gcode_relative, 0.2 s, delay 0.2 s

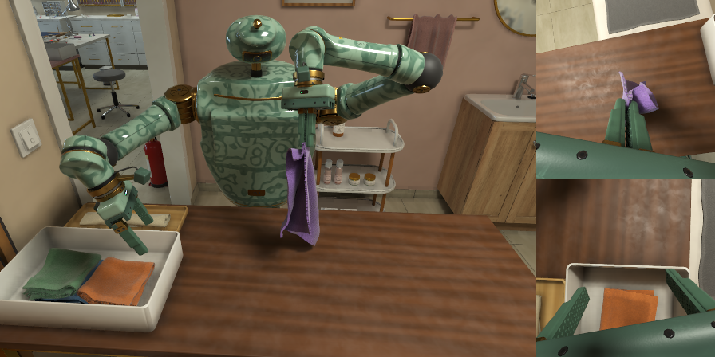R 563 -213 182, -5 38 -92, 97 24 4, 100. L 429 143 354, 44 0 -90, -37 -91 -18, 4. Base. Camera 1153 99 686, -86 -5 -51, -6 100 0

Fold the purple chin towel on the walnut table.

T2 G91 G1 X-16.9 Y-39.7 Z-0.5 A-0.3 B-0.8 C0.5 S1.3
